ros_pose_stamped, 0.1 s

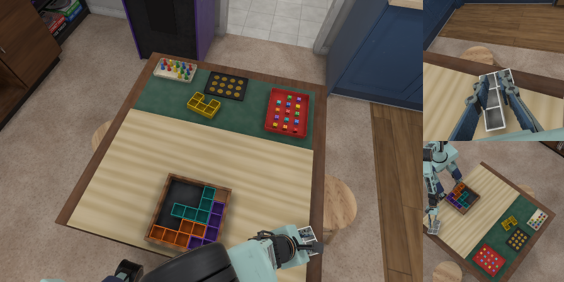R 451 -459 107, 41 -56 -72, -81 -59 0, 22. Base. Camera 246 -202 896, 47 17 -87, 36 -93 1
pose: {position: {x: 0.4513, y: -0.4587, z: 0.1067}, orientation: {x: 0.825, y: -0.422, z: 0.335, w: 0.169}}
gripper: {position: 0.0220}
base: {forward: 0.0000, left: 0.0000, turn_left: 0.000}

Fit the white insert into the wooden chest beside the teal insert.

pose: {position: {x: 0.4567, y: -0.4632, z: 0.0867}, orientation: {x: 0.823, y: -0.421, z: 0.341, w: 0.170}}
base: {forward: 0.0000, left: -0.0001, turn_left: 0.000}
